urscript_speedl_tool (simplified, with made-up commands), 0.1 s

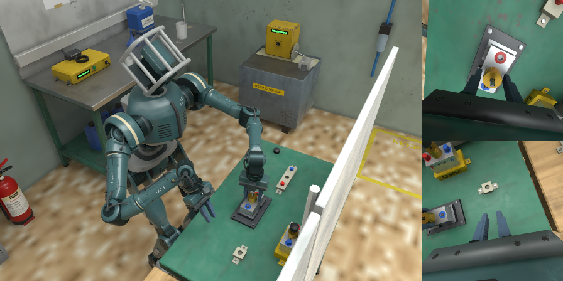R -31 1011 808, 39 87 -30, -61 0 -79, 18. L 142 1078 960, -1 100 0, 94 1 -35, 46. Base. Camera 2007, -2 63 78, 100 3 0

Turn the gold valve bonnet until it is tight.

right: speedl(in_tool([0.000, 0.000, 0.000, 0.00, 0.00, 0.00]), a=5)
right: rq_move(212)
left: speedl(in_tool([0.000, 0.000, 0.000, 0.00, 0.00, 0.00]), a=5)
left: rq_move(147)
set_base([0.000, 0.000, 0.00])
